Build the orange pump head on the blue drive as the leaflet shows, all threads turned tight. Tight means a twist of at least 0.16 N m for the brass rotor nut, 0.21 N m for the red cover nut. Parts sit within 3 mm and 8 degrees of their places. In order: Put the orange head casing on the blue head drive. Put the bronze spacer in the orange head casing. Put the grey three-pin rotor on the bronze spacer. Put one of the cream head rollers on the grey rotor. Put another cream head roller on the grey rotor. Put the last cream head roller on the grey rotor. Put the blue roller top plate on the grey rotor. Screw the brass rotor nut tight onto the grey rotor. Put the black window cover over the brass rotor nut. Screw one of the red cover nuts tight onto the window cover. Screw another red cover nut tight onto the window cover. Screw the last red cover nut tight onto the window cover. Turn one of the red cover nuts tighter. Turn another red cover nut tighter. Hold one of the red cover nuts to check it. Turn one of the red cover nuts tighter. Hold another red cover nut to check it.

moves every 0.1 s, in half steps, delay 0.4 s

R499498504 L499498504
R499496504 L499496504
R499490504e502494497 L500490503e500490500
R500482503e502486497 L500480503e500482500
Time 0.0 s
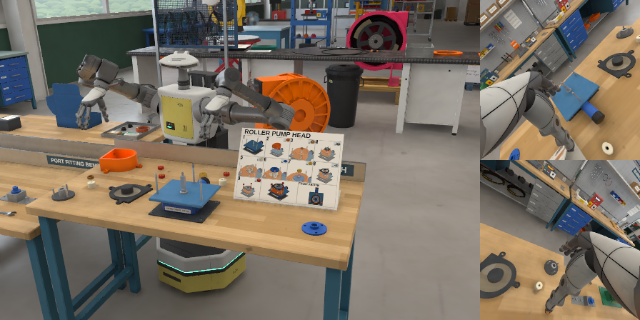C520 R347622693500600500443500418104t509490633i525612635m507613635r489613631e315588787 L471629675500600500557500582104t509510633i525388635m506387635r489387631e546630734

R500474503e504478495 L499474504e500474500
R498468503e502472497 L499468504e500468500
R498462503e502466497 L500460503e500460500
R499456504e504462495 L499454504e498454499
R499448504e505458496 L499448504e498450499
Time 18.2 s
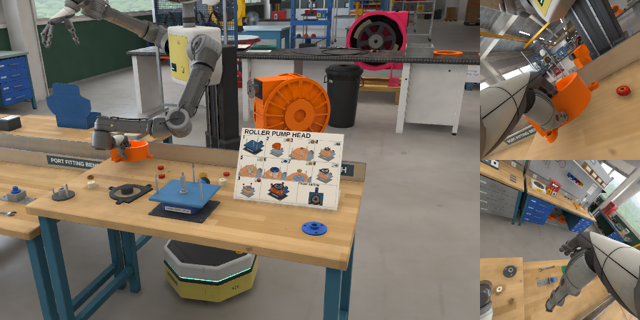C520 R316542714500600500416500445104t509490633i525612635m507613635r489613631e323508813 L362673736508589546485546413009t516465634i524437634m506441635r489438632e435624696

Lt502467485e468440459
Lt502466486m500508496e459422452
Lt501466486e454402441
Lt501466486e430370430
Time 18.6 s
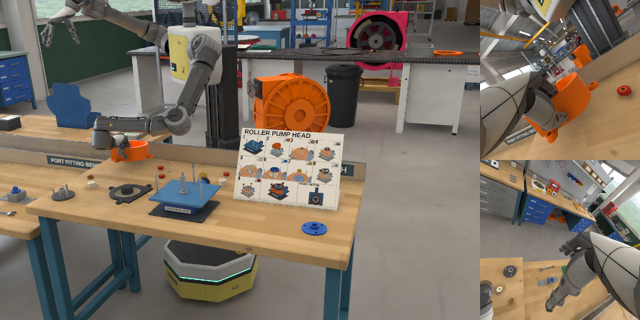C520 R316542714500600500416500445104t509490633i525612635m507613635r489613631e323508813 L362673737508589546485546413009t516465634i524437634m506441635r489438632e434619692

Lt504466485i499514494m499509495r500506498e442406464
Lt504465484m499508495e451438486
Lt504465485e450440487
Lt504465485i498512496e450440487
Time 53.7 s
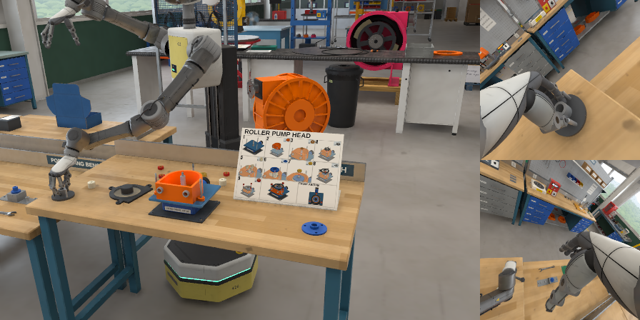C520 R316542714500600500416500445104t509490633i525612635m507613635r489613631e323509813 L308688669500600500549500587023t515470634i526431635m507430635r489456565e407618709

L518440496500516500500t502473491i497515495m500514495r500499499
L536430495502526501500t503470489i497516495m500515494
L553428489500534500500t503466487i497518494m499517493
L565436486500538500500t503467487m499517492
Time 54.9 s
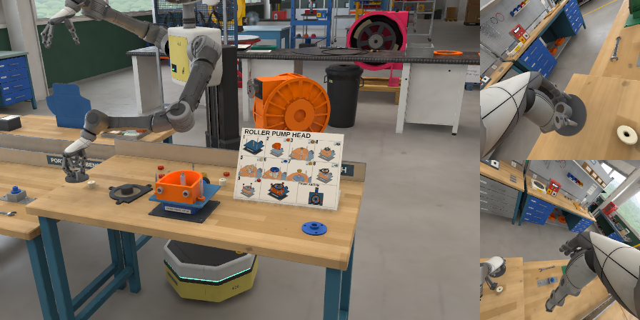C520 R316542714500600500416500445104t509490633i525612635m507613635r489613631e323509813 L331664664500600499583501555023t515469634i526431636m507430635r489454560e442612682

L580464482503536500500t503467487
L582464481503536500500t503467487
L582466481500538500500t503467487
L582468481500538500500t504467487
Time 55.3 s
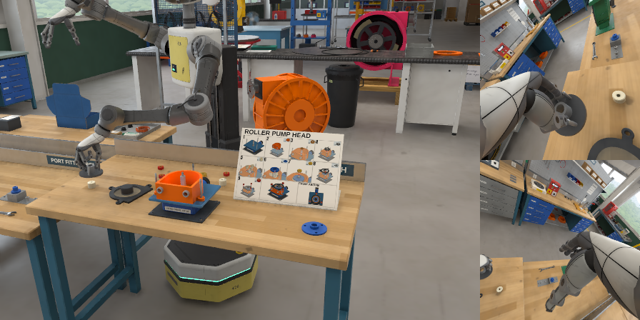C520 R317542714500600500416500445104t509490633i525612635m507613635r489613631e323509813 L348657660500600499596500529023t515469634i526431636m507430635r489454560e462602672

L582470481500536500500t504467487
L582470481500536500500t504467487
L582470481501536498500t504467487
L584472480501538498500t504467487
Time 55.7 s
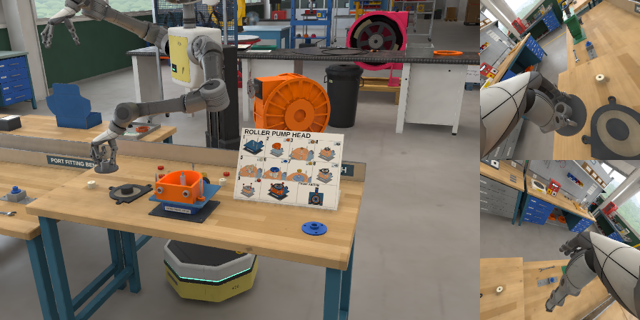C520 R317542714500600500416500445104t509490633i525612635m507613635r489613631e323509813 L366651655500600499600500501023t515469634i526431636m507430635r489454560e478586666

L584472480502538501500t504467487
L584474480502536501500t504467487
L583476482501536498500t504467487i496518493
L583478482500538497500t504467487
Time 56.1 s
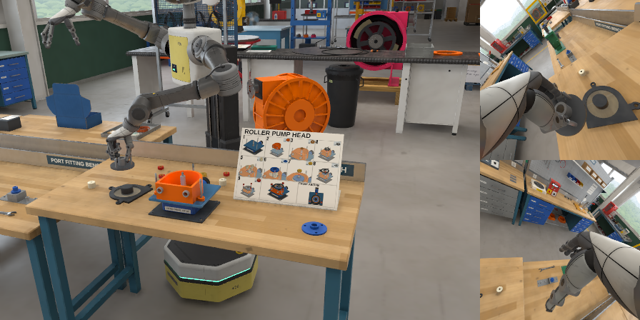C520 R317542714500600500416500445104t509490633i525612635m507613635r489613631e323509813 L384647651500600499596500474023t515469634i526431636m507430635r489454560e489572665

L583480479500538500500t504467487
L584482480500536500500t504467487
L586484482501536498500t504467487
L584486480501538498500t504467487m499517492
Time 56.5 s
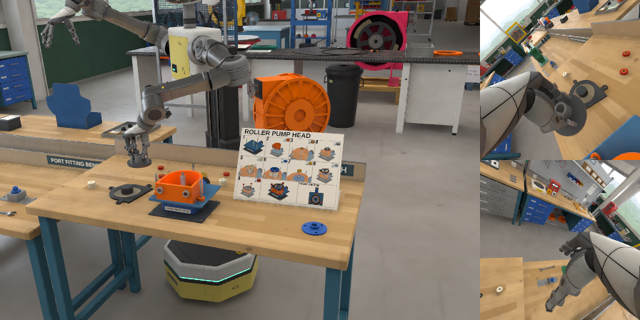C520 R317542714500600500416500445104t509490633i525612635m507613635r489613631e323509813 L402643646499600500585500448023t515469634i526431636m507430635r489454560e497564667

L584490480501538498500t504467487
L583498482498536499500t503467487
L576508484498534499500t503467487e500502500
L564516488501530498500t503467487
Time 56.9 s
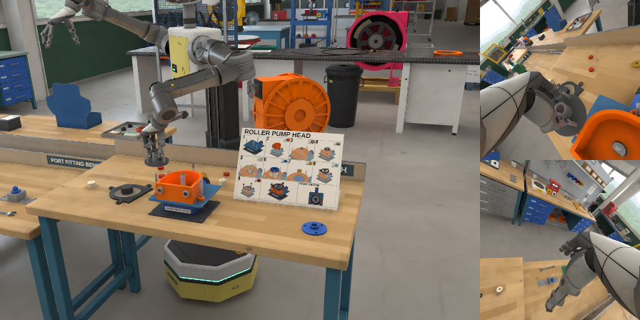C520 R316542714500600500416500445104t509490633i525612635m507613635r489613631e323509813 L421640641499600500567500426023t515470634i525431635m507430635r489454560e502560668

L538520493501520498500t503467487
L516522499498510499500t503467487
L504512501498504499500t503467487
Lt503467487
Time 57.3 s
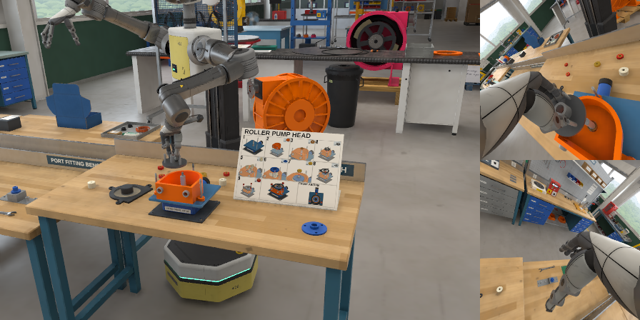C520 R317542714500600500416500445104t509490633i525612635m507613635r489613631e323509813 L438641637499600500544500410023t515470634i525431635m506431635r489454560e504559669

Lt503467487
Lt503467487
Lt503467487
Lt503467487
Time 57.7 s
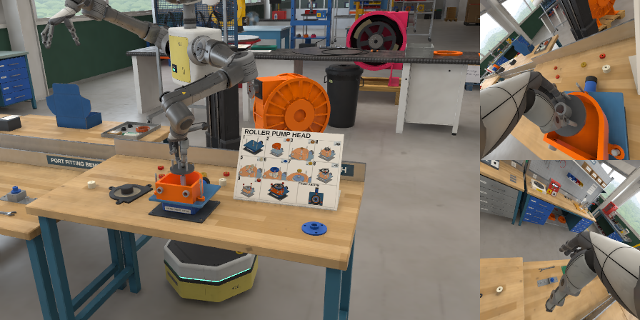C520 R316542714500600500416500445104t509490633i525612635m507613635r489613631e323509813 L443646635500600500535500406023t515470634i525431635m506430635r489454560e503562669

Lt502467487
L501498506496494499500t502467487
L501500506494488498500t502467487
L501504506t502467487
L501508506t502467487
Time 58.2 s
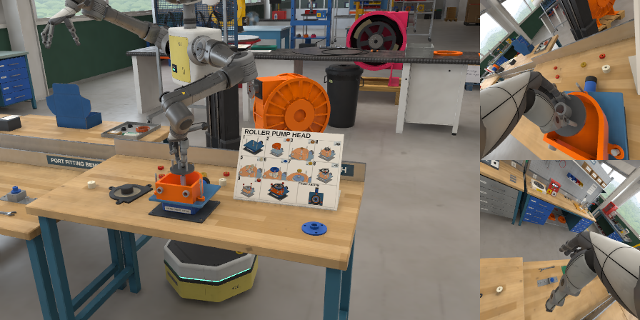C520 R317542714500600500416500445104t509490633i525612635m507613635r489613631e323509813 L443646635500600500535500406023t515470634i525431635m506431635r489454560e503563669

L502512504t502467487
L500512503t502467487
L500510503t502467487
L502510504t502467487
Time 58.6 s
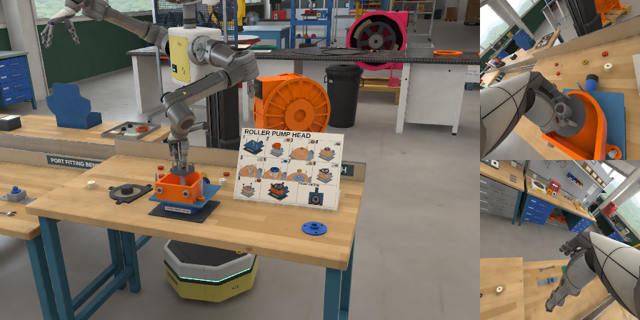C520 R317542714500600500416500445104t509490633i525612635m507613635r489613631e323509813 L443647635501600498540497408023t515470634i525431635m506431635r489454560e505562670

L501510506t502467487
L501512506t502467487
L502520504t501467487
L500526503t501467487
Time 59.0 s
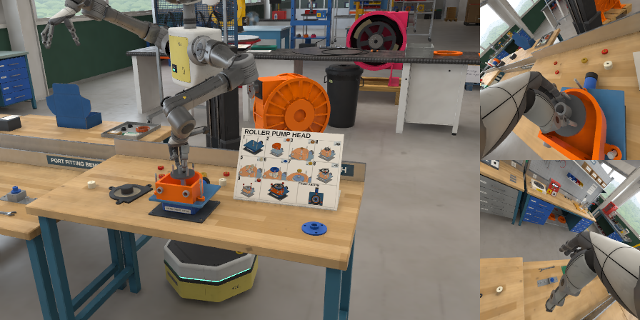C520 R316542714500600500416500445104t509490633i525612635m507613635r489613631e323509813 L443651635501600498540498408023t515470634i525431635m506431635r489454560e504564669

L500530503t501467487
L502528504t501467487
L502520504t501467487
L502512504t501467487
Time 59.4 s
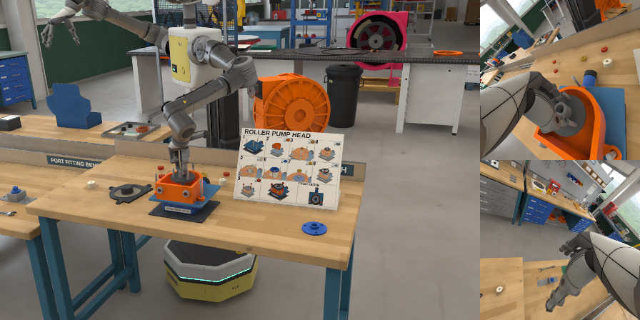C520 R317542714500600500416500445104t509490633i525612635m507613635r489613631e323509813 L443656635501600498540498408023t515470634i525431635m506430635r489454560e503568669

L502508504t501467487
L502504504t501467487
L502500504t501467487
Lt501467487
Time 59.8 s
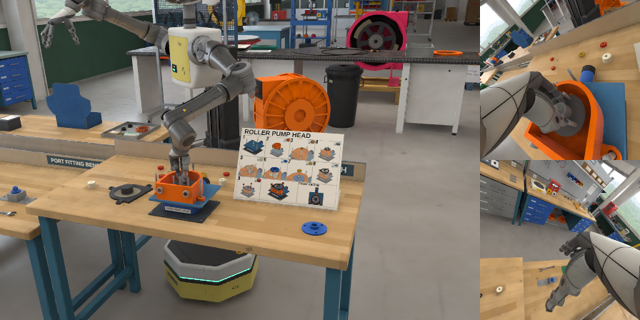C520 R316542714500600500416500445104t509490633i525612635m507613635r489613631e323509813 L443663635501600498540498408023t515470634i525431635m506430635r489454560e502573670

Lt501467487
Lt500467487
Lt500467487
Lt500467487
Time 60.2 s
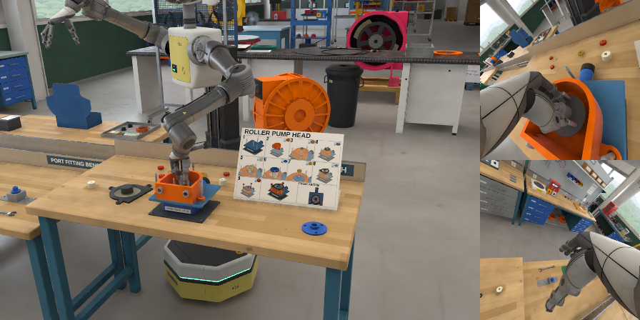C520 R316542714500600500416500445104t509490633i525612635m507613635r489613631e323509813 L443665635501600498540498408023t515470634i525431635m506430635r489454560e501575670

L502496504t500475491i499514495m500513494
Lt500491498i500505499m500505498
Lt500501500i499500500m500499500
Li499499500
Li499499500m500499500
Lt500500499i500499500
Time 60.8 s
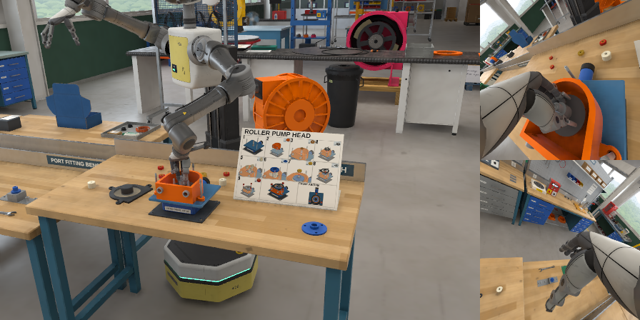C520 R316542714500600500416500445104t509490633i525612635m507613635r489613631e323509813 L443665636501600498540497408023t515470634i525431635m506431635r489454560e501575670

Lt500502500i500497500m500498500
L500498503t499506500i500493500m500493500r500501503
Lt499508500i501492499m501490499r500502506
Li501495500m501494500r500503507
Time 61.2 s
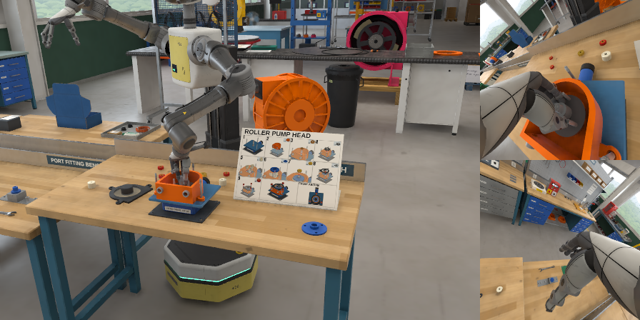C520 R317542714500600500416500445104t509490633i525612635m507613635r489613631e323509813 L443665636501600498540497408027t515472634i524429636m506428636r489454560e501574670

Lt500502500m500499500r500501506
Lt500499500m500501500r500500505
L500494503
L500480503r500500502
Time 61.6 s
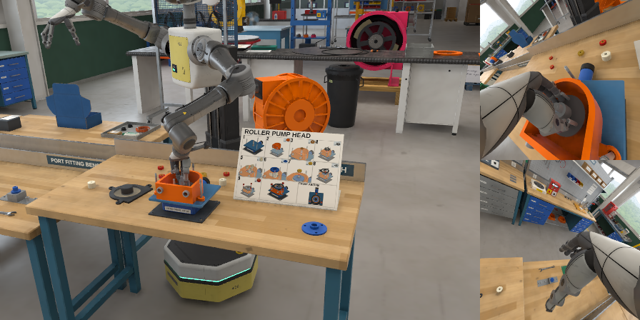C520 R317542714500600500416500445104t509490633i525612635m507613635r489613631e323509813 L443665635501600498540497408042t514479634i525422635m507420635r489456565e501575670

L502464504e499474494
L502448504e504464498
L500438503
L502438504
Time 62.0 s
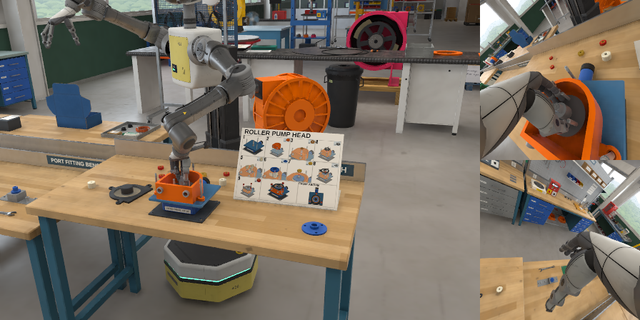C520 R316542714500600500416500445104t509490633i525612635m507613635r489613631e323509813 L443665635501600498540498408042t514479634i525420636m507420635r489456571e501575670

L499444504
L500452503
L500464503
L500478503
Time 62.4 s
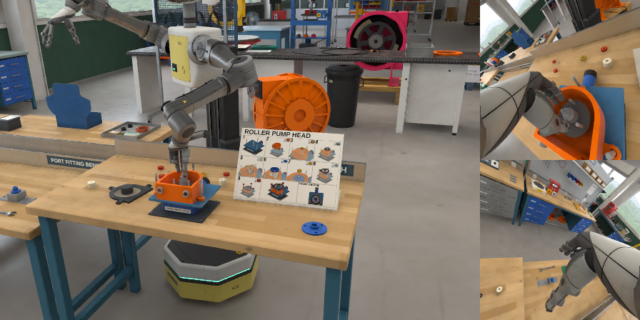C520 R317542714500600500416500445104t509490633i525612635m507613635r489613631e323508813 L443653635501600497540497408042t514478634i525420636m507420635r489456571e503566669

hold
hold
hold
L502498504t500501500i500498500m500501500
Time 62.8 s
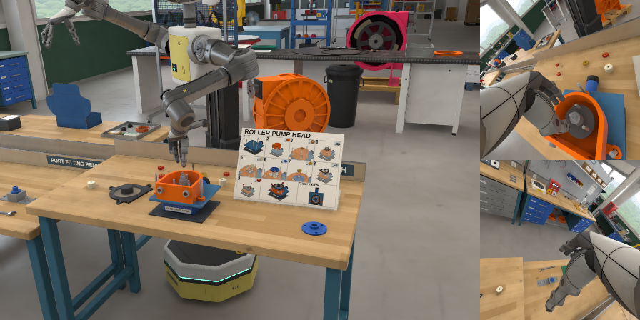C520 R316542714500600500416500445104t509490633i525612635m507613635r489613631e323509813 L443644635501600497540497408042t514478634i525420636m507420635r489456571e505560670

Lt499507502i499490502m499509496
Lt497518502i496479502m499524478
Lt496525500i495475499m500530458
Lt497523497i494480496m500520454
Li494489497m501507472
Lm501501489
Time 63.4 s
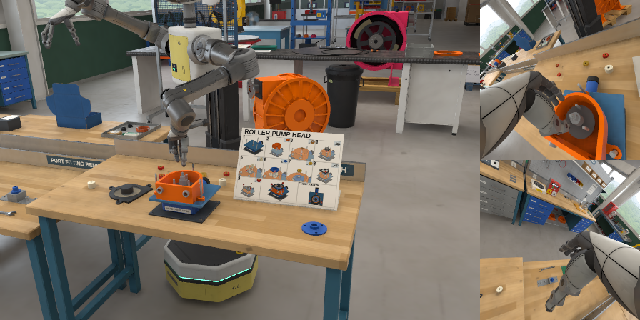C520 R317542714500600500416500445104t509490633i525612635m507613635r489613631e323509813 L443644635501600498540497408045t513481634i525417637m506423634r489456571e505560670

Lm500500497
hold
hold
hold
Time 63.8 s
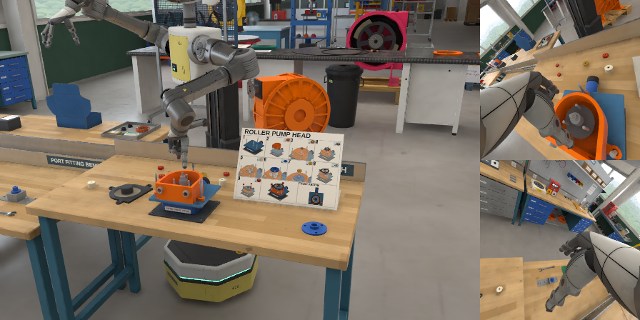C520 R317542714500600500416500445104t509490633i525612635m507613635r489613631e323509813 L443644635501600498540497408071t509508633i518389635m506453584r489456571e505560670

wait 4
L488488509498496499500t501493501i500507501
L475480517500490500500t501490501i500510501
L458484526500486500500t502488501i500511501
L441492533500484500500t502490500i500510500
L426502540499482502500t502490500i500510500
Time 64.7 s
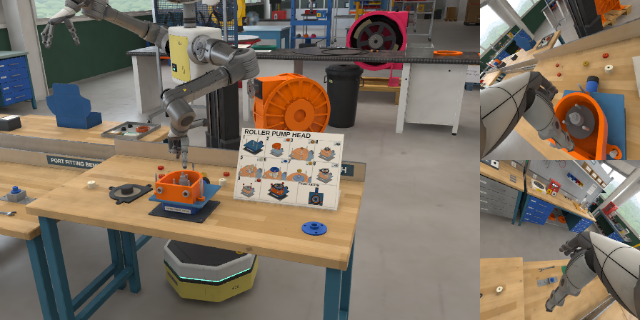C520 R317542714500600500416500445104t509490633i525612635m507613635r489613631e323509813 L443644636501600498540497409073t509510633i516388634m506453581r489456571e505560670

L417508545500478503500t502490500i500510500
L411512549502476501500t502489500i500510500e473528490
L409516549502476501500t501495500i500506500e468530489
L409518549500476503500t500492499i501508499m500500498r500500499
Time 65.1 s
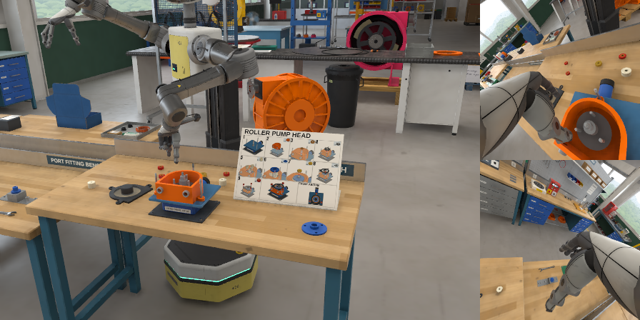C520 R317542714500600500416500445104t509490633i525612635m507613635r489613631e323509813 L432642641502600497550497413051t511495634i516404636m506453581r489456571e504559669

L410520550500476503500t500502500i500501500m501500500r500501500
L411520549499476502500t500499500i500503500r500500501
L411524549499476502500t500498500m500500501r500500501
L410524548499476504500
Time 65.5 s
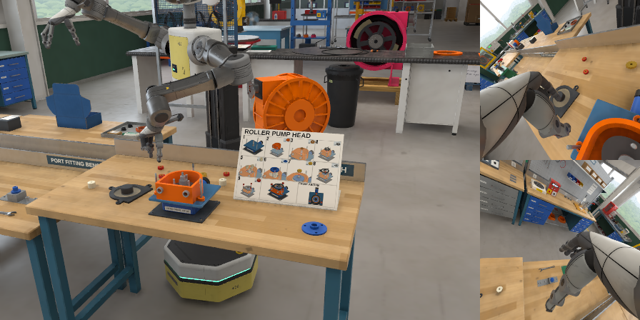C520 R317542714500600500416500445104t509490633i525612635m507613635r489613631e323509813 L412645651502600499565498424035t513485634i516414636m506453581r489456571e499564667

L410526548499474504500t500495500i500506499m500500499r500500499
L411528549499474502500t501484498i502518497m500500497r500500497
L413528547499476502500t500500501i500498500m500499500r500500499
L411528549499476502500t499504501m500500501r500500501
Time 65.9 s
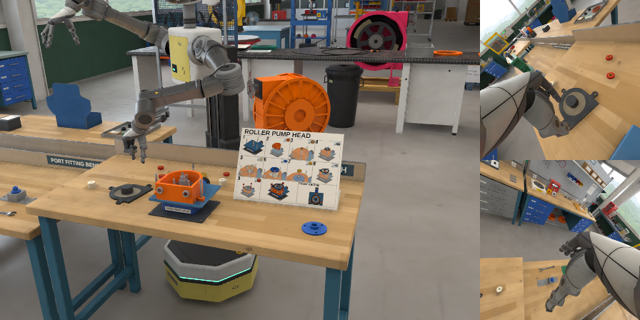C520 R317542714500600500416500445104t509490633i525612635m507613635r489613631e323509813 L393651661502600499577498437030t513482634i516418635m507453581r489457572e491573666

L411530549499476502500
L413532547498476503500
L414536546498476503500
L415536547499476502500
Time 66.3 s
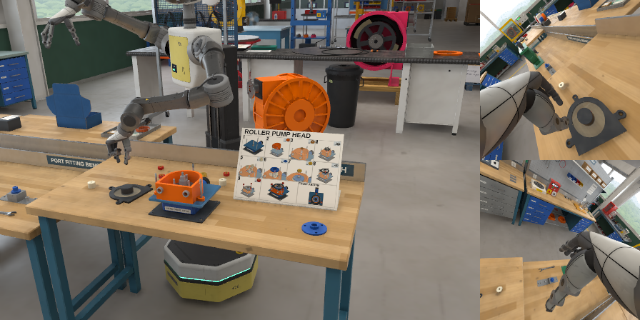C520 R316542714500600500416500445104t509490633i525612635m507613635r489613631e323509813 L373657671502600500588498452020t514475634i517424635m507453579r489457570e480584666

L417538545499476502500
L419542545498476503500
L425544541498476503500
L441544533499480502500
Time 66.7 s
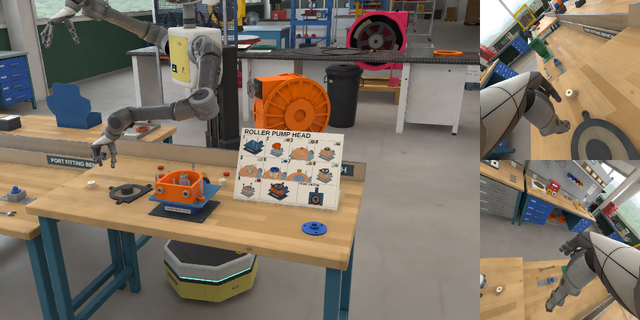C520 R316542714500600500416500445104t509490633i525612635m507613635r489613631e323509813 L354664681501600501595499469028t514480634i516418635m507453580r489457571e465598670

L459542525497484500500
L479538515497490500500
L495532506
L502516501
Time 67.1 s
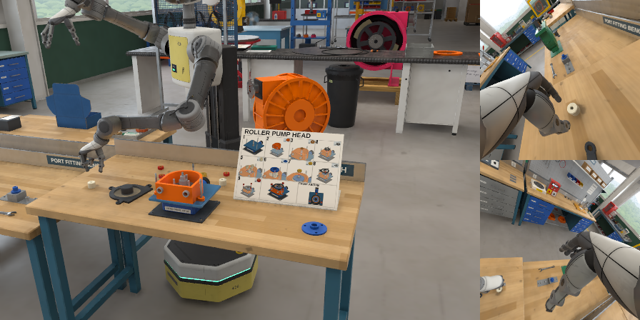C520 R316542714500600500416500445104t509490633i525612635m507613635r489613631e323509813 L336674690501600501599500486028t514480634i516418635m507453580r489457571e450612679

hold
hold
L502500504
hold
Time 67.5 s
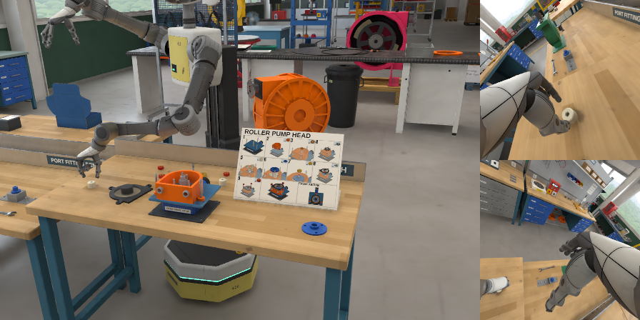C520 R316542714500600500416500445104t509490633i525612635m507613635r489613631e323509813 L332681692501600501600499492028t514480634i516418635m507453580r489457571e444618686

hold
L500514503499500502500
L500530503
L502530501
L502522501
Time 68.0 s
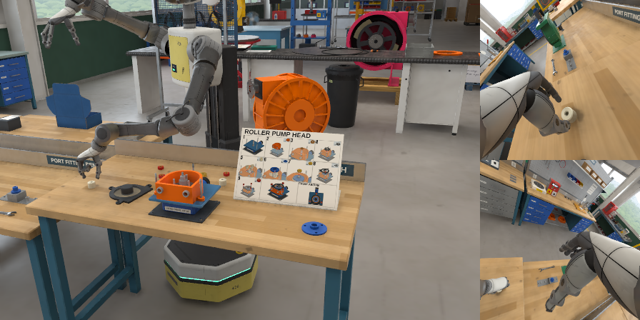C520 R316542714500600500416500445104t509490633i525612635m507613635r489613631e323509813 L332682692500600500600500492028t514480634i516418635m507453580r489457571e444619686

L500512503
hold
hold
Lt501496500i500501500
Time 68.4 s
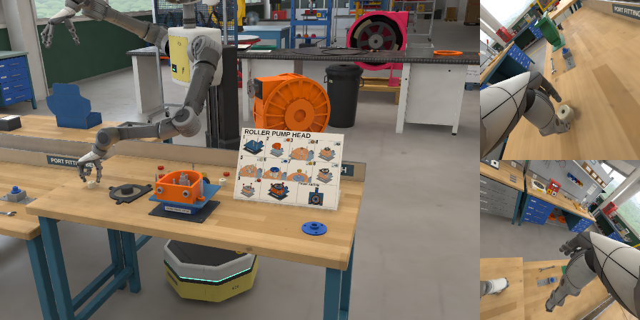C520 R317542714500600500416500445104t509490633i525612635m507613635r489613631e323509813 L332687692500600500600500492028t514480634i516418635m507453580r489457571e444621688

Lt501493500i500504500
Lt502490500i500508500
Lt501495500i500510500
Lt501496500i500509500
Lt500499500i500499500
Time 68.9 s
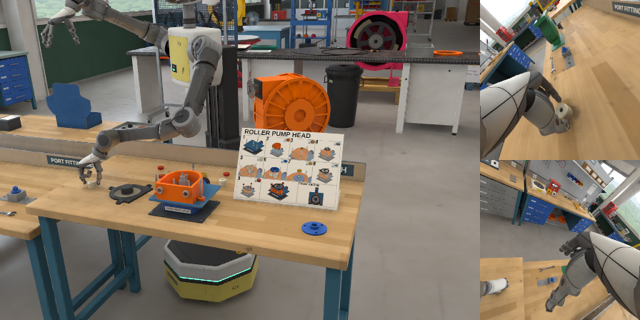C520 R317542714500600500416500445104t509490633i525612635m507613635r489613631e323509813 L332688692500600500600500492025t514478634i517419635m507453580r489457571e444621689

Lt500493498i500503499m500500499r500500499
Lt501488497i501508498m500500497r500500497
Lt501487497i502512497m500500496
Lt501490497r500500497
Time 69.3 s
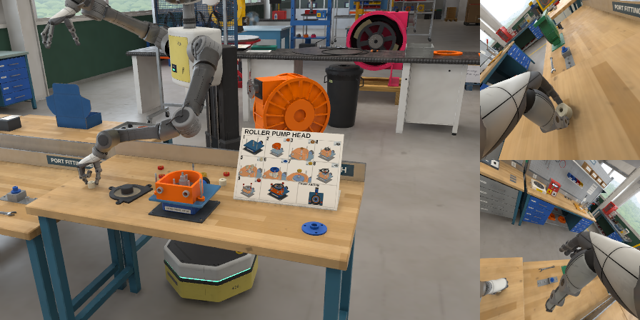C520 R316542714500600500416500445104t509490633i525612635m507613635r489613631e323509813 L332688692500600500600500492016t515472635i516427636m507453580r489457571e444621689

Lt500489497i501513497m500500497r500500497
L502498504t501488497m500500497r500500497
Lt501488497m500500497r500500497
Lt501488497m500500497r500499497
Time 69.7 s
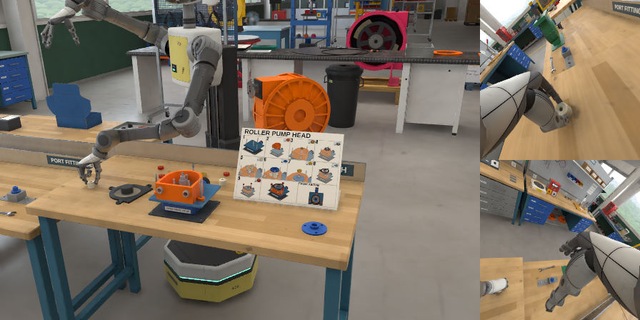C520 R316542714500600500416500445104t509490633i525612635m507613635r489613631e323509813 L332689692500600500600500492013t515469634i517426635m507453577r489457568e444621689

Lt501488497m500500497r500499497
L502496501t500488497m500500497r500499497
L502480501500502500500t500488497m500499497r500499498
L504462501500506500500t500488497
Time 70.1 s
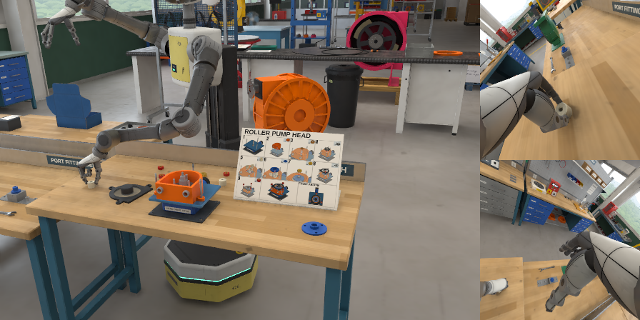C520 R317542714500600500416500445104t509490633i525612635m507613635r489613631e323509813 L332689692500600500600500492013t515469634i516426635m507453573r489456565e444621689

L518446493500512500500t500488497m500499498r500498499
L535438483500520500500t500488497m500499499
L555434473500526500500t500488497
L569436464500528500500t500488497
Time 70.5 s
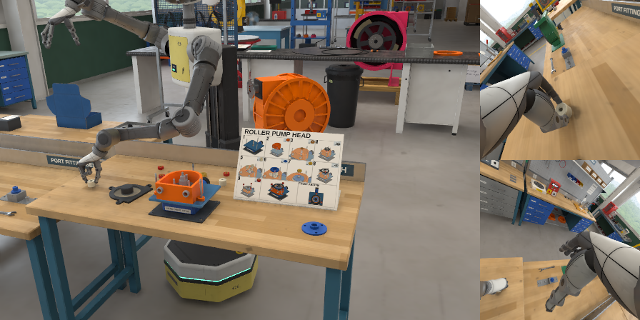C520 R316542714500600500416500445104t509490633i525612635m507613635r489613631e323509813 L332686692500600500600500491013t515469634i516426635m507452569r489455561e444621688

L579438457501530498500t500488497
L583444455501532498500t500488497
L585448456501532498500t499488497
L586452454501532498500t499488497
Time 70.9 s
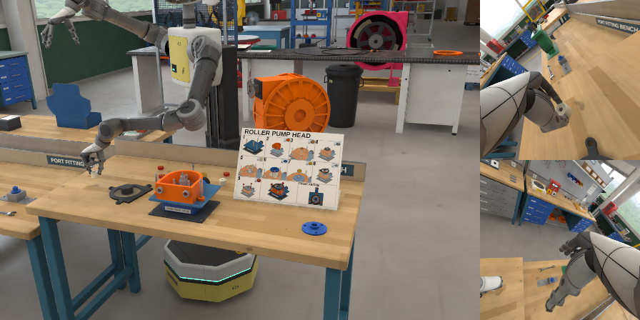C520 R316542714500600500416500445104t509490633i525612635m507613635r489613631e323509813 L341673687499600499597501475014t515469634i516426635m507451568r489453560e451611678

L587454453501532498500t499488497
L589456454501532498500t499488497
L590458452501532498500t499488497
L590462452501532498500t499488497
